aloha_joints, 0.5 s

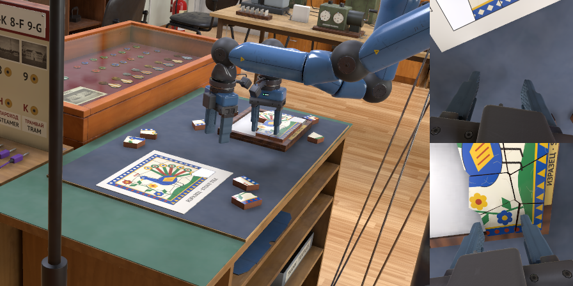R joints 7 -3 113 2 -113 115, 394 -251 53, -5 3 -100, -85 53 6, 55. L joints -36 46 44 0 -90 56, 565 -142 76, 0 0 -100, 33 -94 0, 61. Torso joints 702. Base. Camera 966 1403 687, -23 -90 -37, -97 21 10
[-0.635, 0.798, 0.763, 0.003, -1.562, 0.976, 0.65, 0.131, -0.055, 1.976, 0.030, -1.974, 2.009, 0.58, 0.702, 0.000, 0.000, 0.000]

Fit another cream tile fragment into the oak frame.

[-0.635, 0.800, 0.758, 0.003, -1.561, 0.976, 0.65, 0.022, -0.084, 2.078, 0.000, -1.997, 2.019, 0.58, 0.702, 0.000, 0.000, 0.001]
